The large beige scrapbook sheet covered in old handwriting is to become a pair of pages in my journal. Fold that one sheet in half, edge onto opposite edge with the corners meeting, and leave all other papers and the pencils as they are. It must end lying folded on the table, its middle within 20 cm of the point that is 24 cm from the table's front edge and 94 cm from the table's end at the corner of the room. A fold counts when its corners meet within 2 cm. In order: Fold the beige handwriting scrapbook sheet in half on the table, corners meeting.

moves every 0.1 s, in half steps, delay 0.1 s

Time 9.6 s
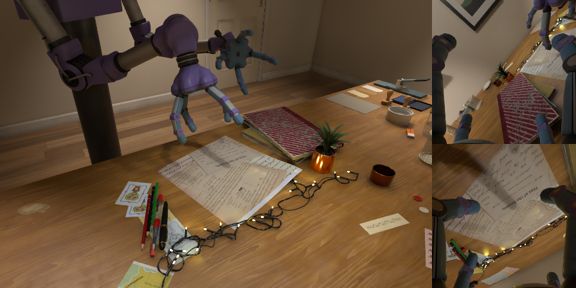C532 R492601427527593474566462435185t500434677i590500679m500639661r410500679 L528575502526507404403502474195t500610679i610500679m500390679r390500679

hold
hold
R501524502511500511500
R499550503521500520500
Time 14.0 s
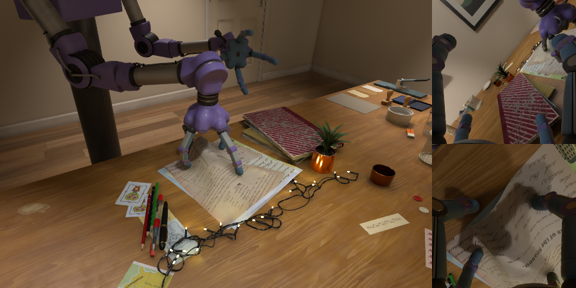C532 R492626428497600504571505430188t500431679i572500680m500639661r427500679 L528575502526507404403502474195t500610679i610500679m500390679r390500679

Rt500499500i492500499r501500500
hold
Ri495500498
Ri500500498r502499500
Ri503501499r502499501
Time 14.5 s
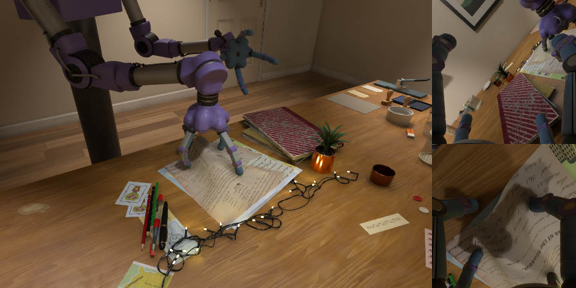C532 R492626428496600503571505430189t500431679i568500678m500639661r427500678 L528575502526507404403502474195t500610679i610500679m500390679r390500679

Ri504501500r503499501
Ri503500501
Ri501500501r503498501
Rr502498501
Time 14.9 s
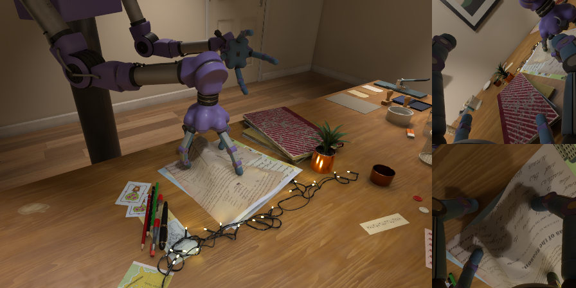C532 R492626427496600503572505430189t500431679i572500678m500639661r428500679 L528575502526507404403502474195t500610679i610500679m500390679r390500679

hold
Rt500517500r501498500
hold
Rr500499499
hold
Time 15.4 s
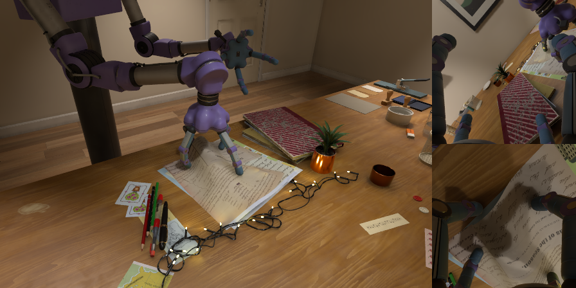C532 R492626427496600503572505430174t500445679i572500679m500639661r428499679 L528575502526507404403502474195t500610679i610500679m500390679r390500679

Ri500500501r500500498
Ri500501501r500500499
Rr500501500
Ri500501501
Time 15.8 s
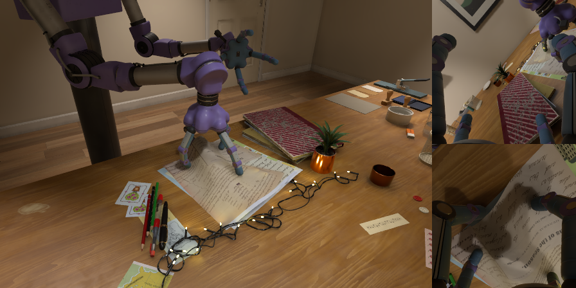C532 R492626428497600504571505430172t500447679i572500679m500639661r427499678 L528575502526507404403502474195t500610679i610500679m500390679r390500679

Rr501500501
Ri501501501r501500501
hold
Ri502500500
Ri502500499
Rt500505500
Rt500516500i502500498
Rt500516501
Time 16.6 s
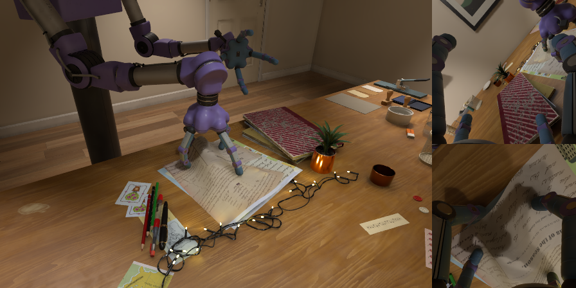C532 R492626427496600503571505430169t500450679i573500679m500639661r428500679 L528575502526507404403502474195t500610679i610500679m500390679r390500679

Rt500512500i499500500r501501501
hold
hold
hold
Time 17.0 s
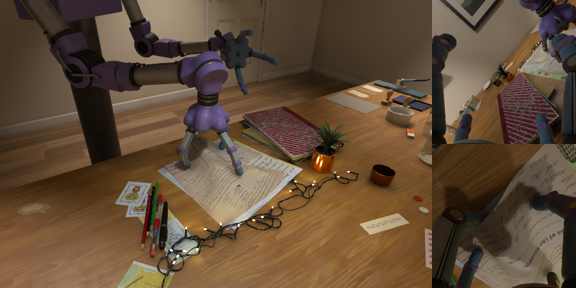C532 R492626428496600503571505430155t500464679i574500678m500639661r428500679 L528575502526507404403502474195t500610679i610500679m500390679r390500679

hold
Rr502500500
Ri499500501
hold
Ri498500501r502499499
Ri497499501
Rt500506500i499499501r501500500
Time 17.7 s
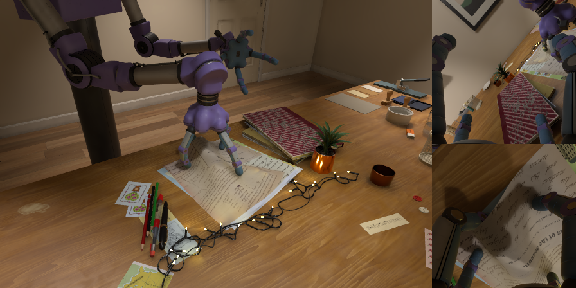C532 R492626428496600503571505430155t500464679i573500679m500639661r428500678 L528575502526507404403502474195t500610679i610500679m500390679r390500679

Rt500510502i498499500
Rt500510503i497499500r500500501
Rt500512500
Rt500516497
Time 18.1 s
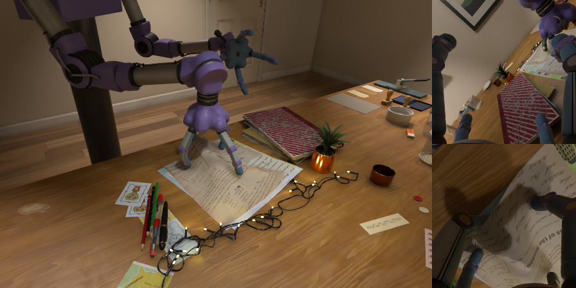C532 R492626428496600504571505430146t500474682i572500679m500639661r427501679 L528575502526507404403502474195t500610679i610500679m500390679r390500679

Rt500517497i500500499r501499500
Rt500517495i501500500
Rt500508497
Rt500501498
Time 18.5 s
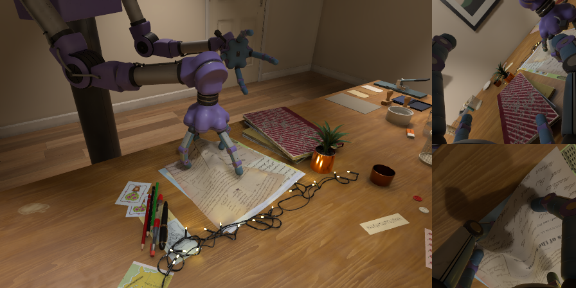C532 R492626427496600503571505430128t500491678i571501679m500639661r427501679 L528575502526507404403502474195t500610679i610500679m500390679r390500679

Rt500495501
Rt500496501i502498500
Ri503497500
Rt500499500i504497501
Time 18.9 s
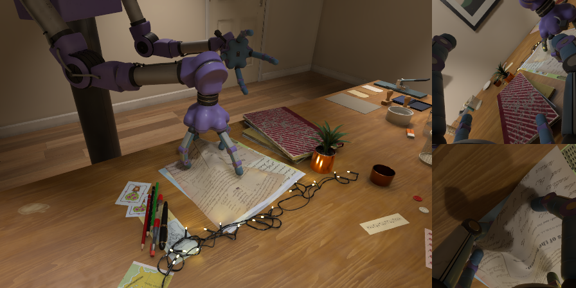C532 R492626427496600503571505430134t500486679i572500679m500639661r427501679 L528575502526507404403502474195t500610679i610500679m500390679r390500679

Ri504497501
R498504501500500500500
R500494500493500492500i504499501
R501480502482500481500i504500501
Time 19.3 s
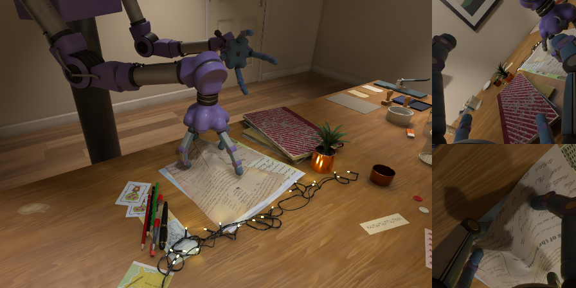C532 R492626427499600501571502430135t500485679i574498679m500639661r428500679 L528575502526507404403502474195t500610679i610500679m500390679r390500679

R501470502475500475500i500501500
R500472500473500474500i498502499
R501476497473500474500i497501499
R500478500473500474500
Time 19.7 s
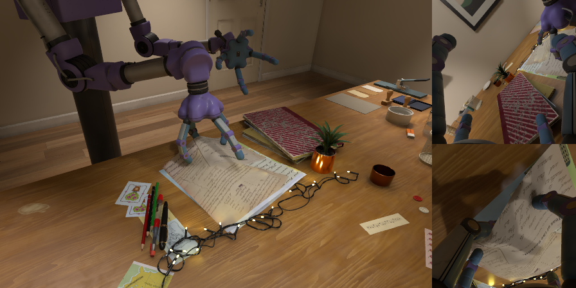C532 R493620427515598485570479431134t500485679i574500679m500639661r427500679 L528575502526507404403502474195t500610679i610500679m500390679r390500679

R502480499472500472500
R501484497473500474500i499500500
R501490497482500481500
hold
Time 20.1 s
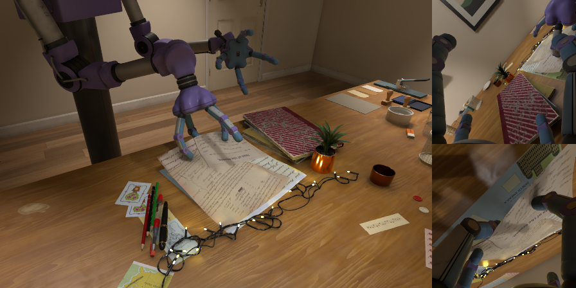C532 R494616426534588467563453438134t500485679i573500679m500639661r428500679 L528575502526507404403502474195t500610679i610500679m500390679r390500679

hold
hold
R498502501498500501500
Rm500490507
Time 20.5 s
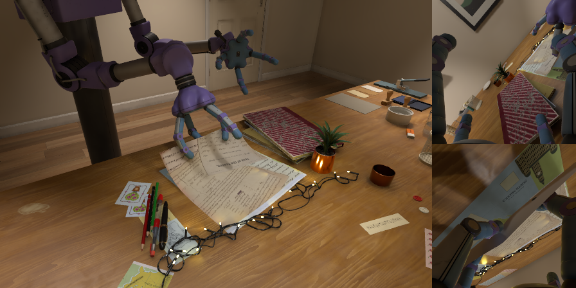C532 R494616426535588466562452439134t500485679i573500679m500639661r428500679 L528575502526507404403502474195t500610679i610500679m500390679r390500679

R500500500m500486510
Rm500482511
Rm500482510
Rm500481509
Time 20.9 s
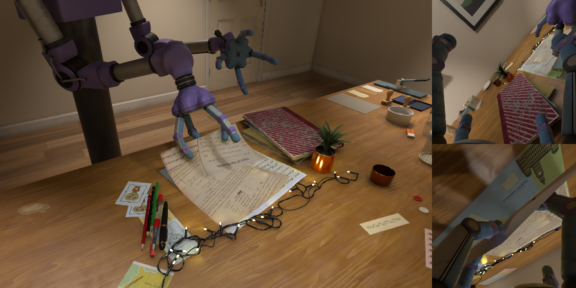C532 R494616426534587466563452439117t500485679i573500679m500622672r428500679 L528575502526507404403502474195t500610679i610500679m500390679r390500679

Rm500481508
Rm500481507
Rm500480506
Rm500480504
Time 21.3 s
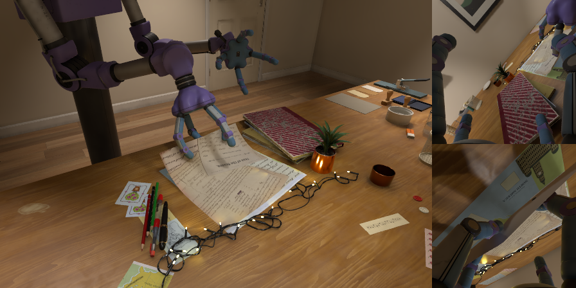C532 R494616426534587466563452439094t500485679i573500679m500599681r428500679 L528575502526507404403502474195t500610679i610500679m500390679r390500679

Rm500480503
Rm500480502
Rm500483502
Rm500485502
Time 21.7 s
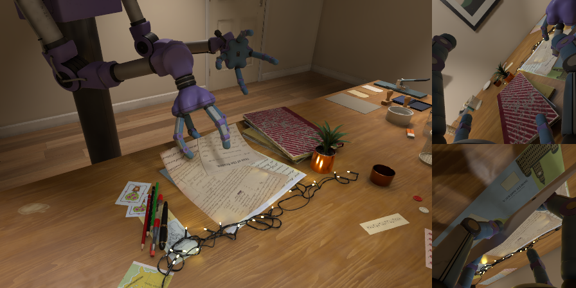C532 R494616426534587466563452439070t500485679i573500679m500575685r428500679 L528575502526507404403502474195t500610679i610500679m500390679r390500679

Rm500486501
R502498499m500486501
R503494497m500485500
R503494497m500486500
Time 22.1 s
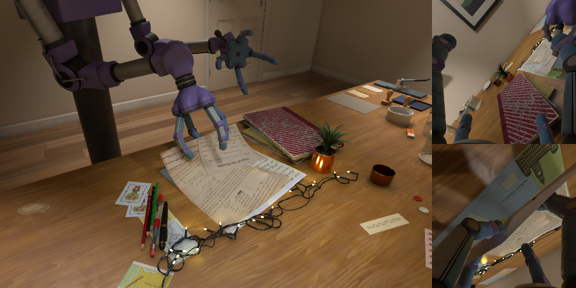C532 R494616425534587466563452439056t500485679i573500679m500560686r428500679 L528575502526507404403502474195t500610679i610500679m500390679r390500679

R501494497m500485499
R501494497m500486499
R503494497m500486498
R504494499m500486498
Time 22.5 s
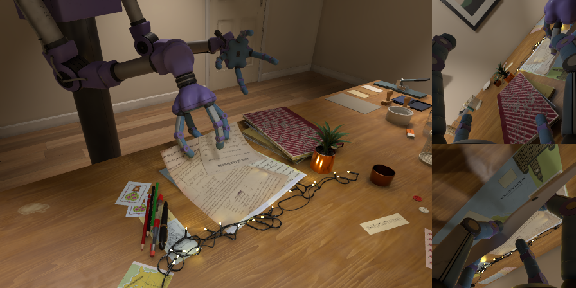C532 R494614425534587466562451439039t500485679i573500679m500543685r428500679 L528575502526507404403502474195t500610679i610500679m500390679r390500679

R504494499m500486497
R503494497m500486497
R503494497m500486496
R503494497m500486496
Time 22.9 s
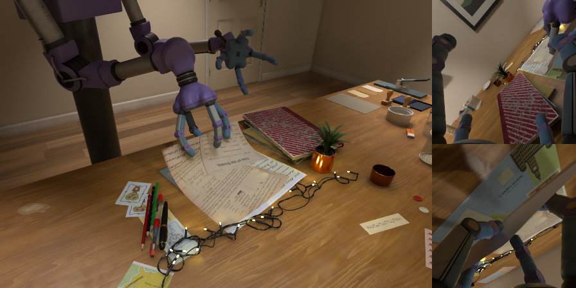C532 R495613424534587466563452439020t500485679i573500679m500525682r428500679 L528575502526507404403502474195t500610679i610500679m500390679r390500679

R503494497m500486495
R501496497m500487495
R502496499m500487494
R504494499m500488495
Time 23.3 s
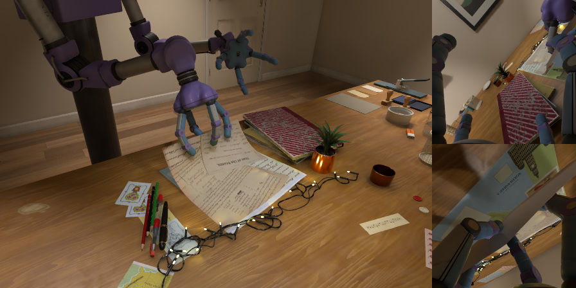C532 R496612424534587466562452439006t500485679i573500679m500511677r428500679 L528575502526507404403502474195t500610679i610500679m500390679r390500679

R503494497m500492496
R501494497
R501494497
R504494499
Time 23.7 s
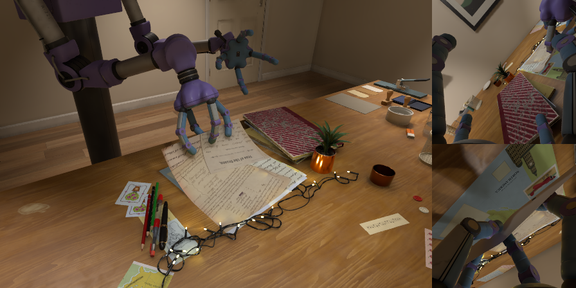C532 R496610423534587466563452439000t500485679i573500679m500503674r428500679 L528575502526507404403502474195t500610679i610500679m500390679r390500679

R503494497
R503494497
R503494497
R504494499
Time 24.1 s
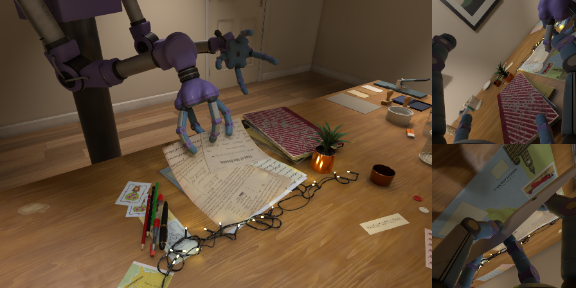C532 R497609423534587466562452439000t500485679i573500679m500503674r428500679 L528575502526507404403502474195t500610679i610500679m500390679r390500679

R504494499
R503494497
R501496497
R501496497
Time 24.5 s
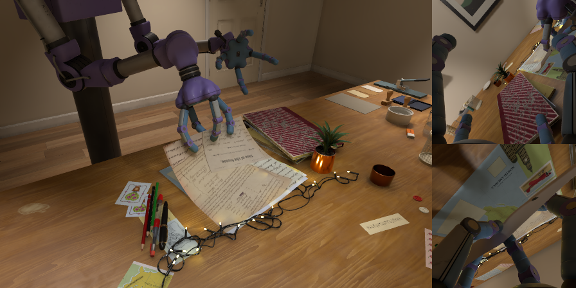C532 R497608422534587466563452439000t500485679i573500679m500503674r428500679 L528575502526507404403502474195t500610679i610500679m500390679r390500679

R503494497
hold
R500500500
hold
hold
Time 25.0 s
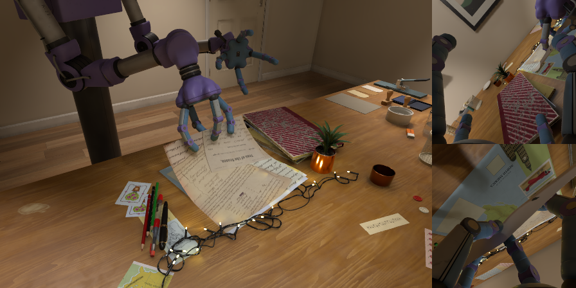C532 R498607422534587466563452439000t500485679i573500679m500503674r428500679 L528575502526507404403502474195t500610679i610500679m500390679r390500679

R502474499503500501500
R505446496506500504500
R511420489507500508500
R515408483511500511500
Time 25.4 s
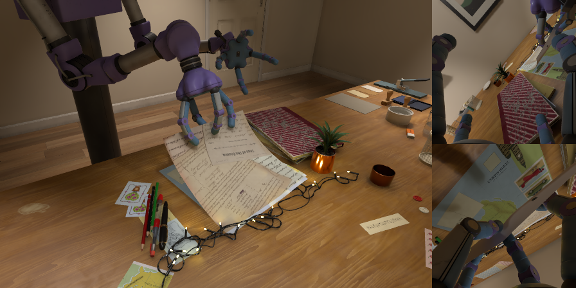C532 R499598421532589469564455437000t500485679i573500679m500503673r428500679 L528575502526507404403502474195t500610679i610500679m500390679r390500679

R525404475511500511500
R534410465511500511500
R548438451511500511500
R560470438511500511500
